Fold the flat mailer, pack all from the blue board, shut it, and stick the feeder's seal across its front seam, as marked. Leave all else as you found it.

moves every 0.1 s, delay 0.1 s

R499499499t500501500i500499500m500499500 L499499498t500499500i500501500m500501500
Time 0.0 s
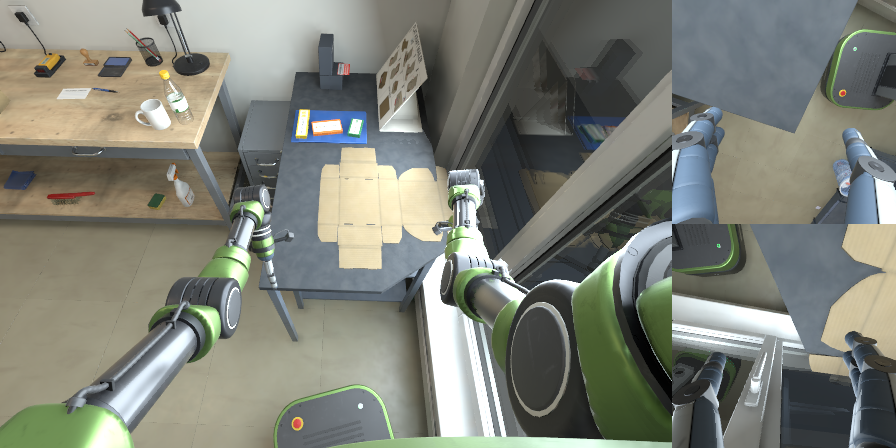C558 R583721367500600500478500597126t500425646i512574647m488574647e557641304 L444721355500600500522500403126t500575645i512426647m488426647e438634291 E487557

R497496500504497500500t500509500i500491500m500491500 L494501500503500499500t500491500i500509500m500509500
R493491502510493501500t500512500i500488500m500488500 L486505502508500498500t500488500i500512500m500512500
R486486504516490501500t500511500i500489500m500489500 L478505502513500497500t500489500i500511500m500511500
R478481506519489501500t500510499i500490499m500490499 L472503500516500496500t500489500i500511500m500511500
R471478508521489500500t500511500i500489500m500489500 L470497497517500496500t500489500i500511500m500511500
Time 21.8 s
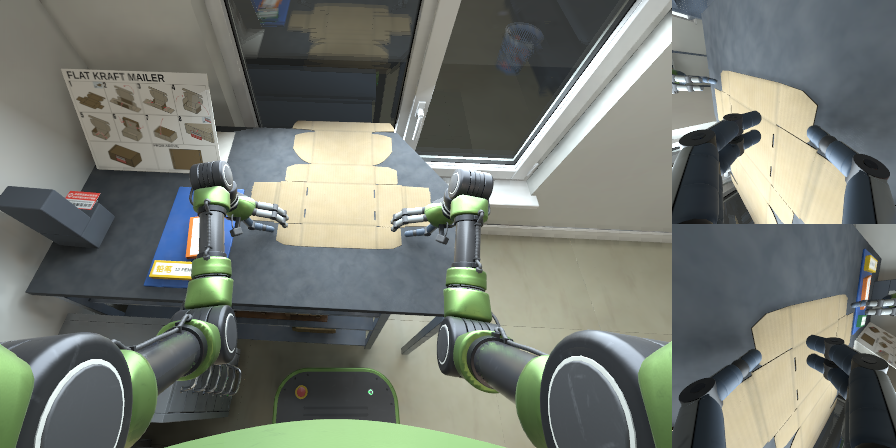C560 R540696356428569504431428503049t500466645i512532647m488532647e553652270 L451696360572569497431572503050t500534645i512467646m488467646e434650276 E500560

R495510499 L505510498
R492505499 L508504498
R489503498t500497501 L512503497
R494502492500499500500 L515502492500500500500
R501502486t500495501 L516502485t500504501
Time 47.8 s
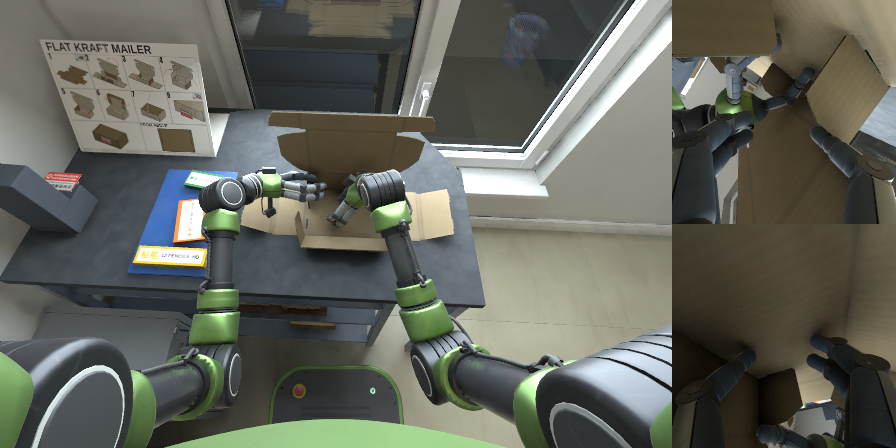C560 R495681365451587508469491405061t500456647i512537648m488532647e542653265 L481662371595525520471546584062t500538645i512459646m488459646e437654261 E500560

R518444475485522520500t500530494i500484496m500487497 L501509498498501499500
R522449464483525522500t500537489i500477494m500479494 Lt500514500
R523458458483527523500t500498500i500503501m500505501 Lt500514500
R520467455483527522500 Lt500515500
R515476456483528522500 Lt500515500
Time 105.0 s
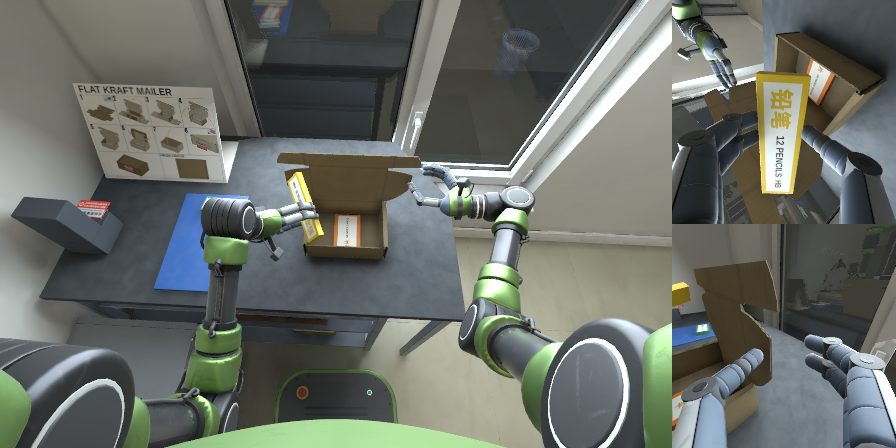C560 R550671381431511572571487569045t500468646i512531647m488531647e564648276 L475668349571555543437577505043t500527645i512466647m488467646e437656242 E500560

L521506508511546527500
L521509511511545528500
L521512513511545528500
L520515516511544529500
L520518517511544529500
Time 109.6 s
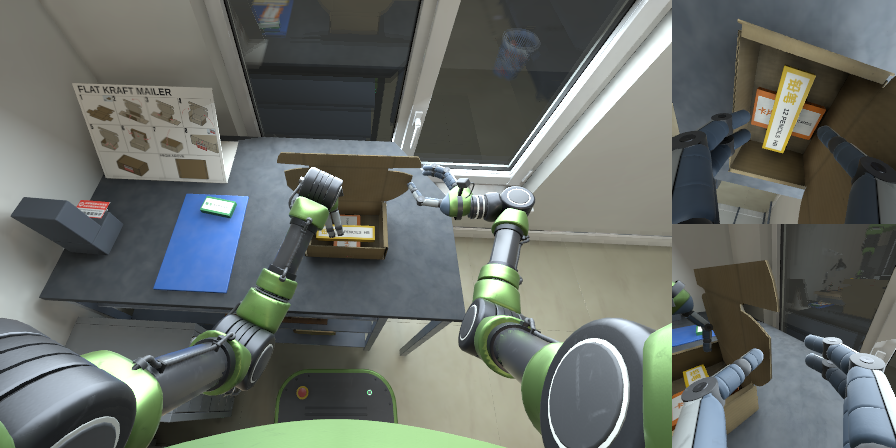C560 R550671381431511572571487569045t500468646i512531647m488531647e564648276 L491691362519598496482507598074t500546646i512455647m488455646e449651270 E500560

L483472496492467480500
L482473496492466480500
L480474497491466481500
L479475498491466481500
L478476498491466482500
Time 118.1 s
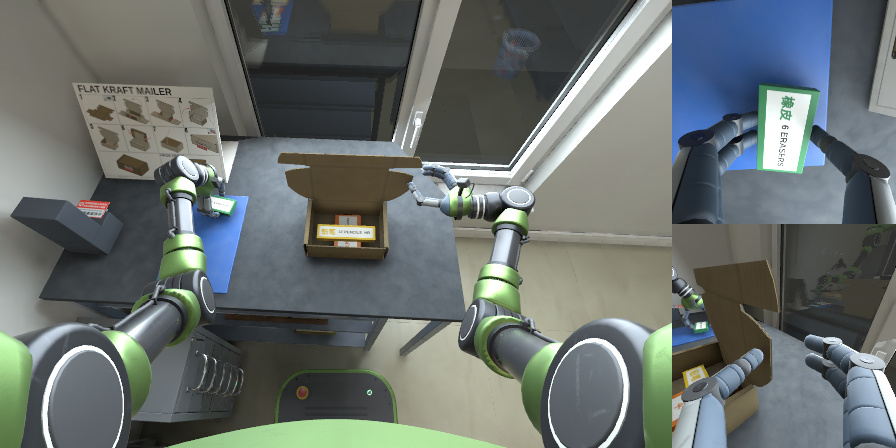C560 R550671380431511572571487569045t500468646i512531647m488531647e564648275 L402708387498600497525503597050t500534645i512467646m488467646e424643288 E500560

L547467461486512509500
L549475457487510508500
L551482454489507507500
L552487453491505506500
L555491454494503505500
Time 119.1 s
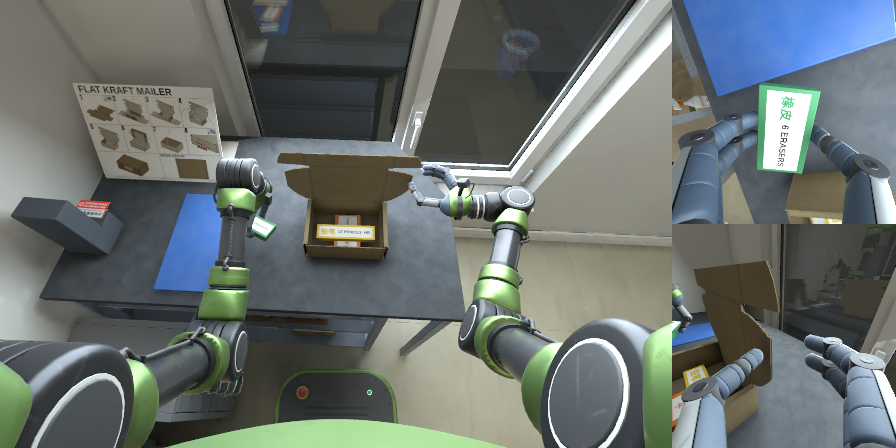C560 R550671381431511572571487569045t500468646i512531647m488531647e564648276 L439692359479596481540526588050t500534645i512467646m488467646e439652269 E500560

L566482505510508492500
L566483508510510490500
L566486510509513489500
L567490509508515489500
L568497508507518489500
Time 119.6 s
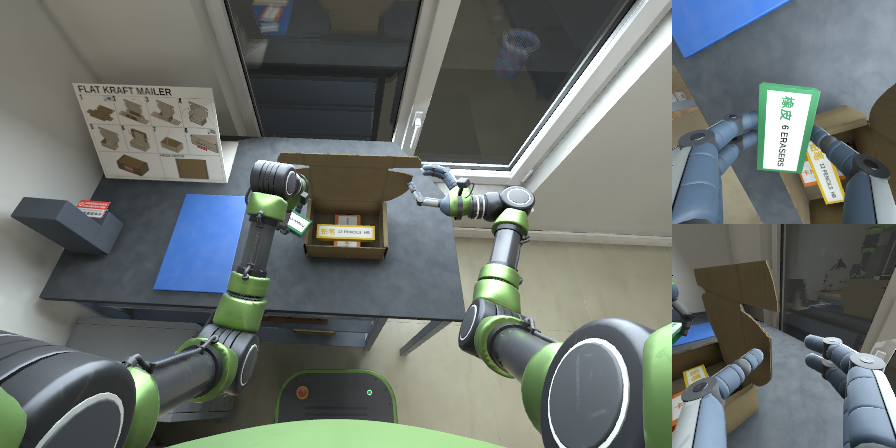C560 R550671381431511572571487569045t500468646i512531647m488531647e564648276 L465686360487599495551511585050t500534645i512467646m488467646e443653267 E500560

L567505505505520489500
L562518504501523491500
L553529503499524494500
L537534502498518497500
L520535501499511498500
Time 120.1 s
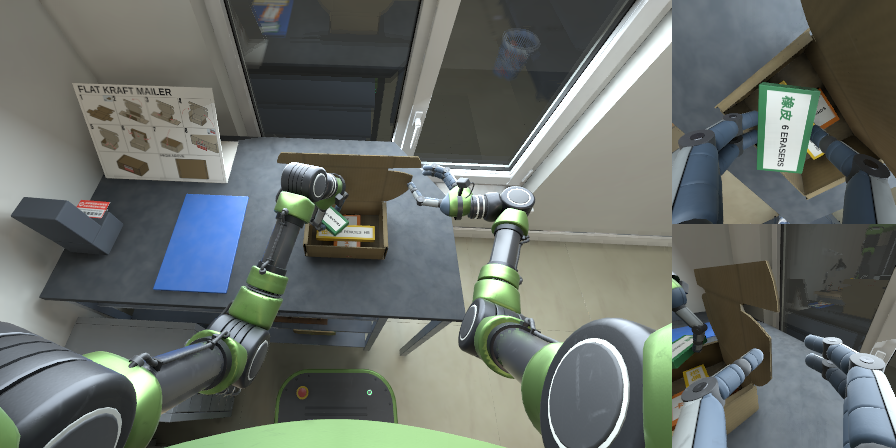C560 R550671381431511572571487569045t500468646i512531647m488531647e564648276 L490689363499600501573500569050t500534645i512467646m488467646e448651271 E500560

L507533499
L501531499
L499527498
L499522499
L499515499
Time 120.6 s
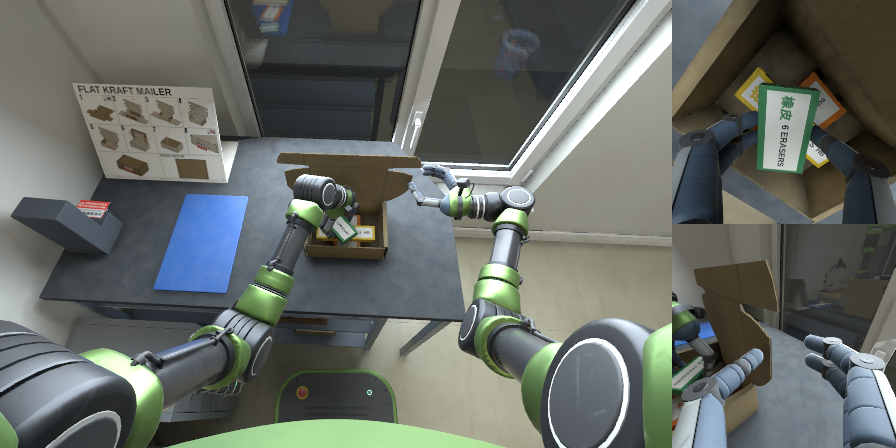C560 R550671381431511572571487569045t500468646i512531647m488531647e564648276 L496702363500600500579500561050t500534645i512467646m488467646e449651272 E500560

L499509499t500494499i500505499m500505499
Lt500498500i500502500m500502500
Lt500501500i500499500m500499500
Lt500502500i500498500m500498500
Lt500503500i500496500m500496500
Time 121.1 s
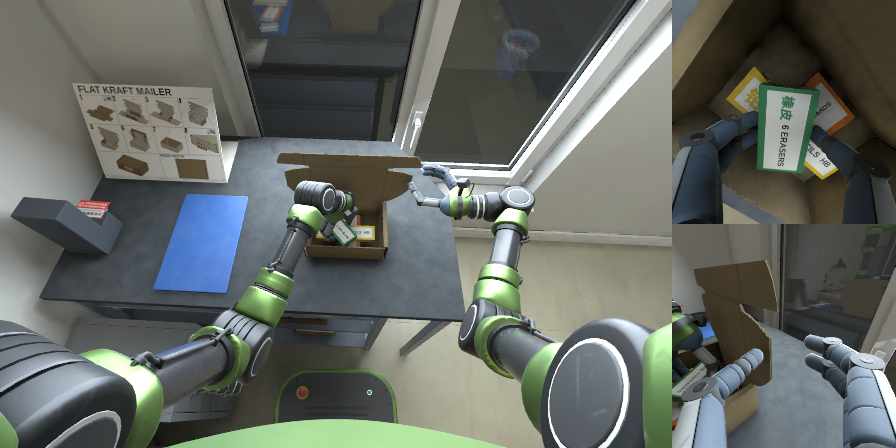C560 R550671381431511572571487569045t500468646i512531647m488531647e564648276 L496706363500600500579500561052t500535645i512466646m488466646e449651272 E500560

Lt500504500i500496500m500496500
Lt500505500i500495500m500496500
Lm500497500
Lt500502500
hold
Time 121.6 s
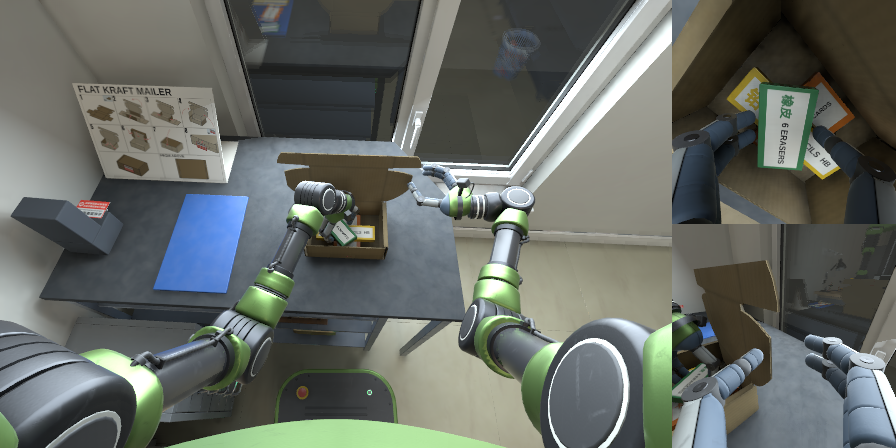C560 R550671381431511572571487569045t500468646i512531647m488531647e564648276 L496706363500600500579500561064t500541645i512460646m488461646e449651272 E500560

L499498499m500499500
L499492499
L499483499
L499469499
L497455498500501500500t500496500i500504500m500504500
L489445493502505498500t500495500i500505500m500505500
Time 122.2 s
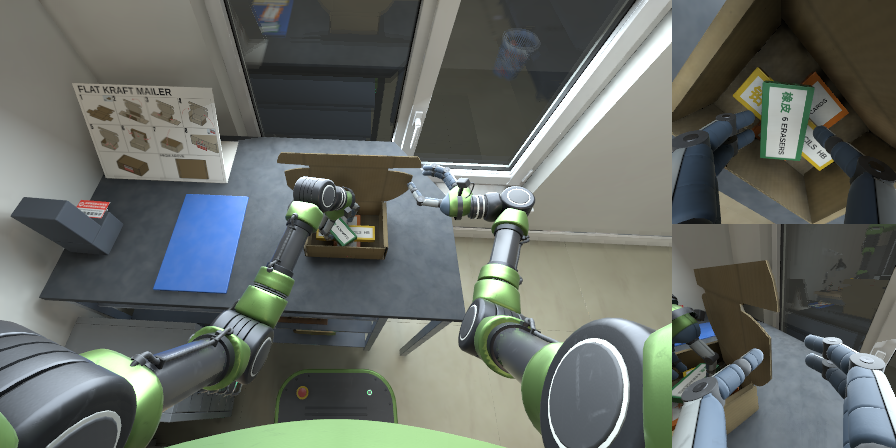C560 R550671381431511572571487569045t500468646i512531647m488531647e564648276 L496701363500600500579500561064t500541645i512460646m488460646e449651272 E500560

L479441488504510497500t500495500
L464444483508516495500t500495500i500505500m500505500
L452451482512522493500t500495500i500505500m500505500
L445460484516526492500t500497500i500502500m500502500
L444468487520529491500t500494499i500505499m500505499
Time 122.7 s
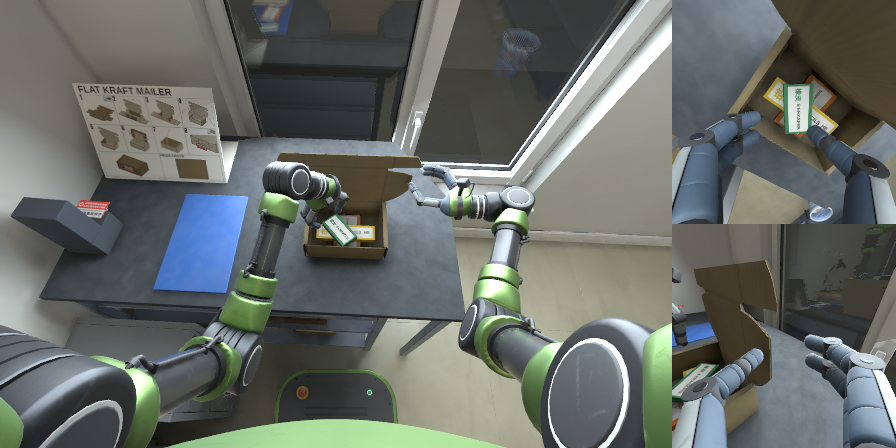C560 R550671381431511572571487569045t500468646i512531647m488531647e563648276 L485680359507599509588490546049t500534645i512467646m488467646e444652267 E500560

L448476493523530491500t500499500i500501500m500501500
L452483498524529491500t500496500i500504500m500504500
L457488503526528490500t500501501i500500501m500500501
L459491507528526490500
L461493510530525491500t500502500
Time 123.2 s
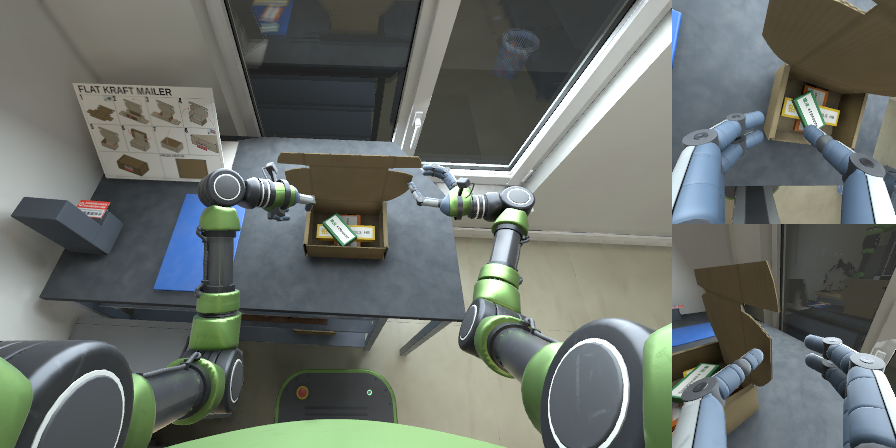C560 R550671381431511572571487569045t500468646i512531647m488531647e564648276 L467672358527591532595471504044t500530645i512470647m488470647e437655258 E500560

L462494511531524492500
L464496513532522493500
L466497514533521494500
L469499516534520494500
L473502518535519495500
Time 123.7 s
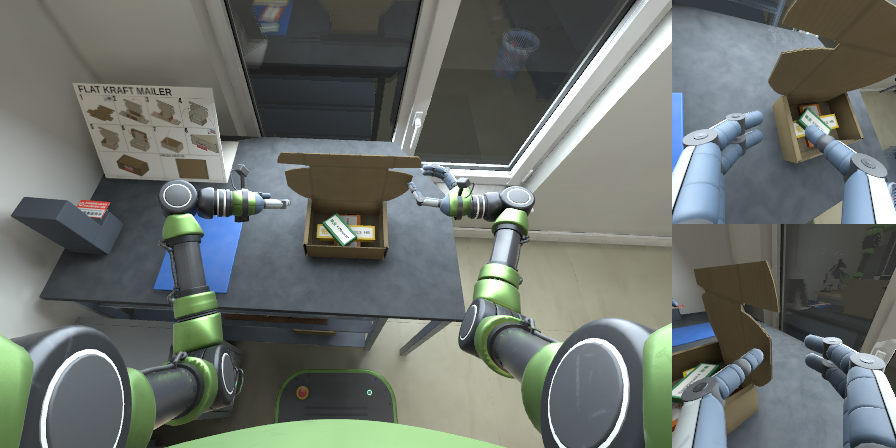C560 R550671381431511572571487569045t500468646i512531647m488531647e564648276 L453670364549569554587468462046t500532645i512469647m488469647e434655258 E500560

L479506520535518496500
L484508523536518496500
L493508526536517496500
L500507530536515496500
L509503532533512497500
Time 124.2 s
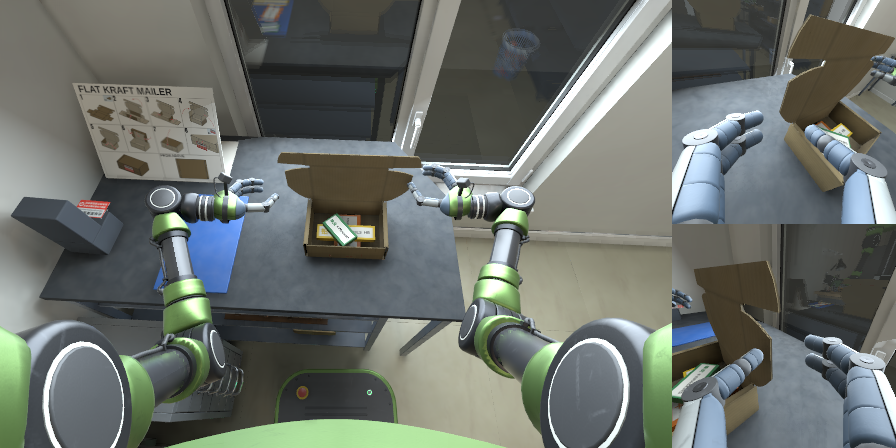C560 R550671381431511572571487569045t500468646i512531647m488531647e564648276 L447672373567537564572488432046t500532645i512469647m488469647e429652267 E500560

L516499532530509498500
L519496528523506499500
L518495522517504499500
L512496514
L507497507505501500500
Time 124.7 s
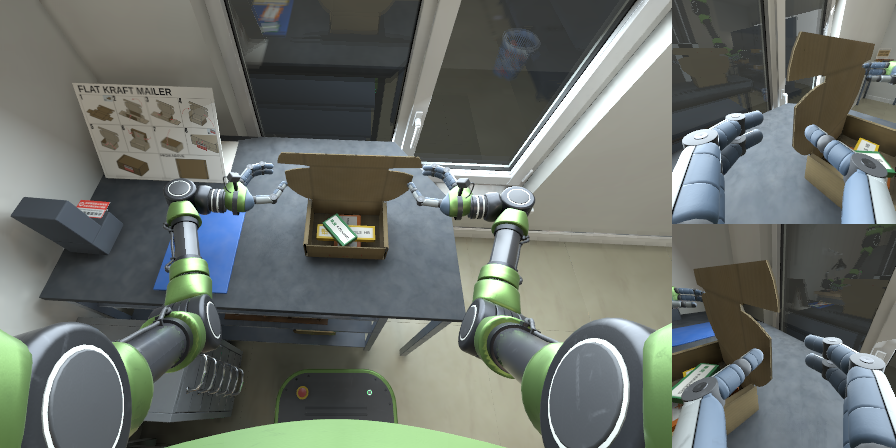C560 R550671381431511572571487569045t500468646i512531647m488531647e564648275 L453671384575513565564511424046t500532645i512469647m488469647e426648279 E500560

hold
hold
hold
R484499499500501500500 L515499498500499500500
R469499499 L530499497
R458499500 L541499496500499500500
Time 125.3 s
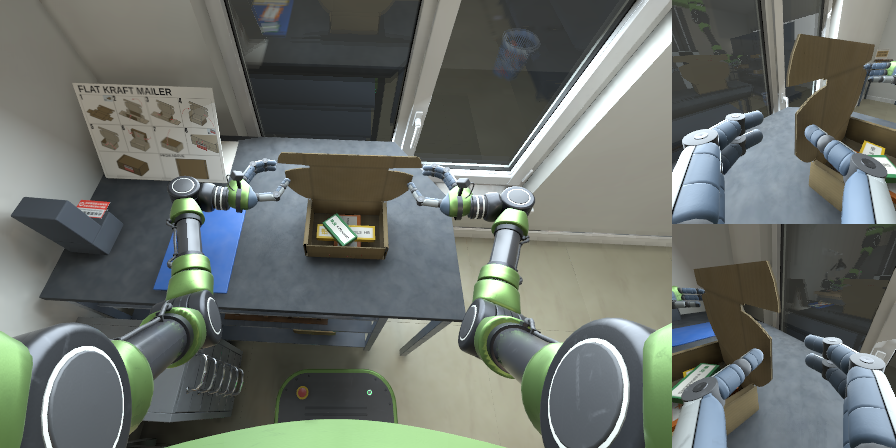C560 R550671381432511572571487569045t500468646i512531647m488531647e564649275 L455671385575511565564513424046t500532645i512469647m488469647e426647281 E500560

R457499500501501500500t500501500i500499500m500499500 L541499496i500501500m500501500
R465499500501502500500t500504499i500496499m500496499 L534498497501499500500t500496499i500504499m500504499
R475499500t500504500i500496500m500496500 L524499498501498500500t500497500i500504500m500504500
R486499499501503500500t500503499i500498499m500498499 L514499498501497500500t500496500i500504500m500504500
R494499499t500506499i500495499m500495499 L506499498501497501500t500499500i500501500m500501500
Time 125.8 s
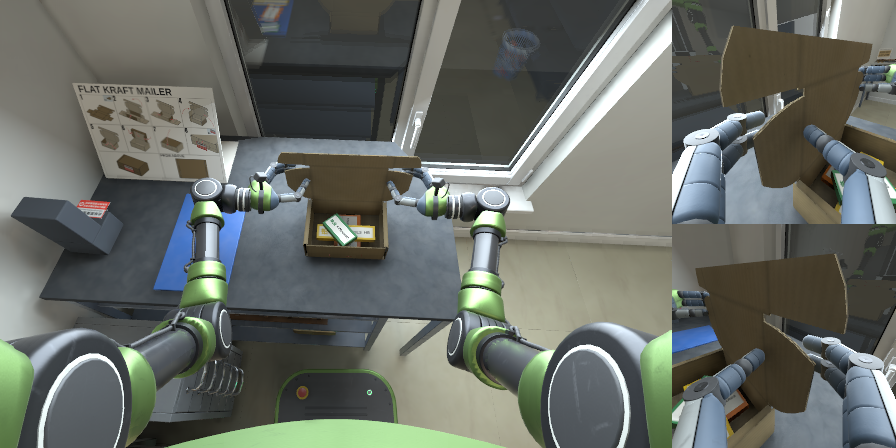C560 R535671381433511573572487568040t500471645i512528646m488528646e558651271 L468671385574511566565513425041t500530645i512472646m488472646e431650276 E500560

R499499498500503499500t500504500i500495500m500495500 L501499498500497501500t500494499i500505499m500505499
R501498498500503499500 L498499498501497501500t500496500i500505500m500505500
R502498498500503499500t500503501i500496501m500496501 L497498498501497500500
R503499498501503500500t500504500i500496500m500496500 L497499498501497500500t500497501i500504501m500504501
R503499497500503500500t500504500i500495500m500495500 L496498497500497500500t500496501i500505500m500505500
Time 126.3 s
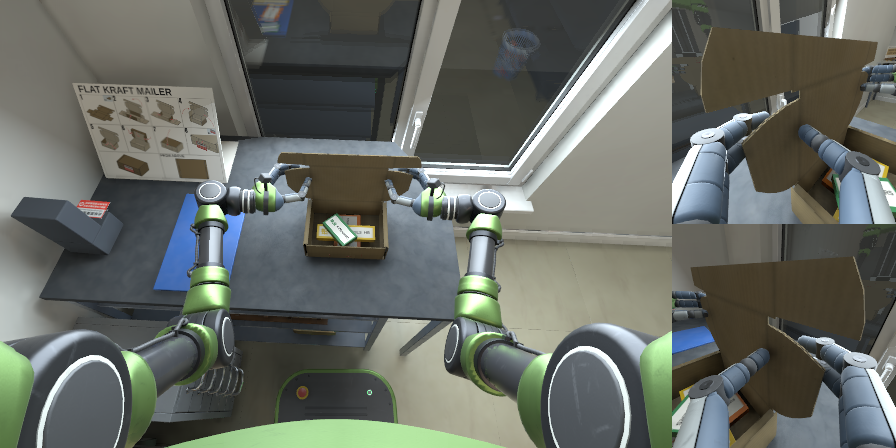C560 R534670381436511576575486565030t500476645i512523647m488523647e556652268 L470671384571511569568514428030t500525645i512477646m488477646e432651274 E500560

R503499496500503501500t500505500i500495500m500495500 L496499496499497499500t500492500i500505500m500505500
R503498494499503501500t500504500i500495500m500495500 L496499494498496499500t500495500i500506500m500506500
R503498492499503502500t500504500i500495500m500495500 L496499493498496498500t500495500i500505500m500505500
R503498491498504503500t500505500i500495500m500495500 L496498491498496498500t500495500i500505500m500506500
R502499490498504503500i500495500m500495500 L497498490498497497500t500495500i500506500m500501500
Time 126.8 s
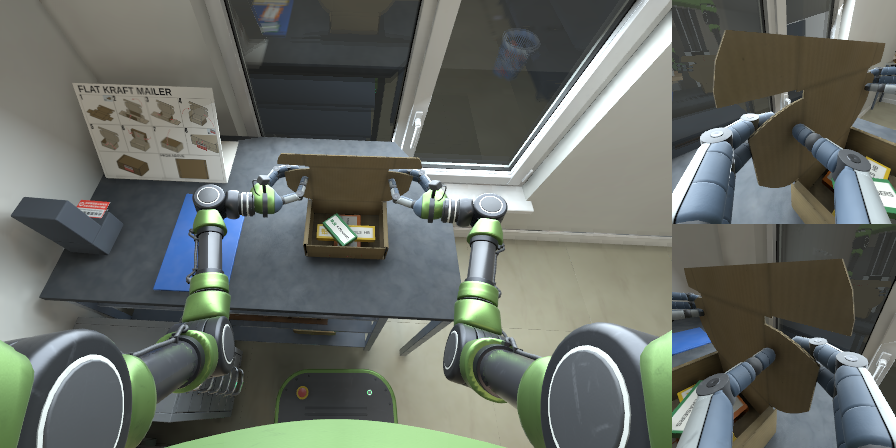C560 R535670380439511578577487562017t500482645i512516647m488516647e556653265 L468670383568511572571513431017t500518646i512484647m488484647e433652270 E500560

R501499490498504503500t500505500i500495500m500501500 L498498490498497497500t500501500i500505500
R501499491t500499500i500495500 L499498491498497497500t500502500i500506500
R500499494499502502500i500495500 Lt500496499i500502499m500504499
Rt500502499i500499499m500498499 Lt500491497i500504498m500507498
R500499498t500508497i500497498m500494498 L500500498500499500500
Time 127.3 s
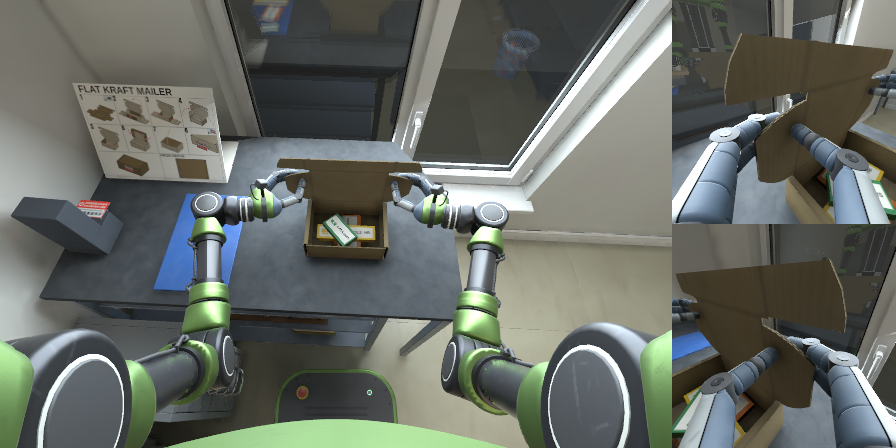C560 R536670377442511581580491559011t500484646i512510647m488516647e554654261 L467670380565511575574508434011t500516646i512490647m488485647e433653266 E500560

Rt500512496i500495497m500491497 Li500504498m500506498
Rt500508497i500496498m500494498 Lt500494498i500505498m500506498
Rt500507498i500495498m500495499 Lt500493498
Li500505498
R500499498500502500500t500506498 L500500497500499500500m500506498
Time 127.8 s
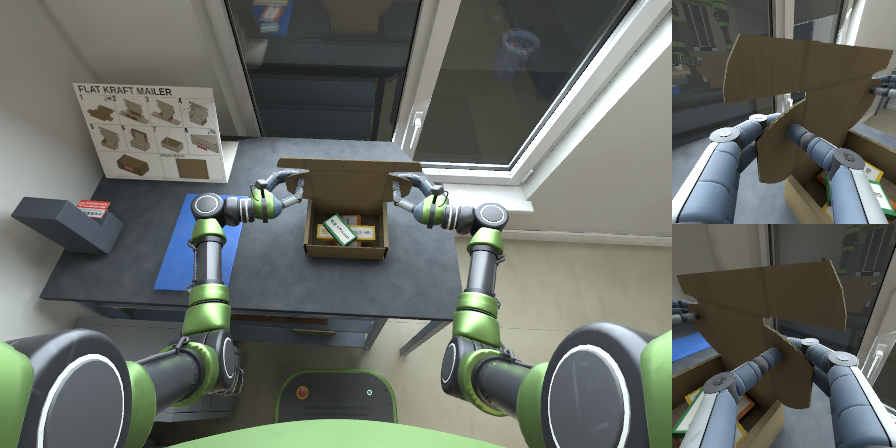C560 R536670377442511581580492559004t500489644i512508646m488512646e554654261 L467670380565511575575508434004t500512645i512492646m488489646e433653265 E500560

R498500495500504500500i500494498 L502500494500496499500t500493497i500505498
R496500492499507500500 L503500491499494500500i500506498
R494500489498508498500 L505500488498492502500t500491496i500507497m500507497
R493499488496509497500t500506498m500494498 L506499487497491504500t500491496i500508497m500508497
R491499489495510496500t500507497i500493497m500493497 L508499487495490504500t500491496m500510496
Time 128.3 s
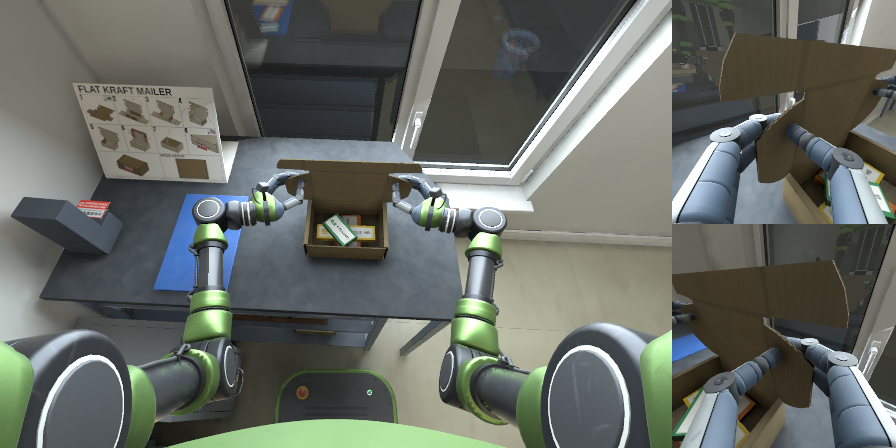C560 R536670375446512584583492555003t500490644i512508646m488512646e553655256 L468670378561512578578508438002t500510644i512492646m488489646e434654261 E500560

R490498490493510496500t500507497i500492497m500491497 L509498488494490504500t500492497i500509496
R489498491492512498500t500507497i500491496m500490496 L511498490492489503500t500494498
R487498492491513500500 L512498491491487501500m500511496
R486498493489515502500t500504499i500490496m500489496 L514498492489485499500
R485498494488516504500i500489495 L515498493488483497500i500510496
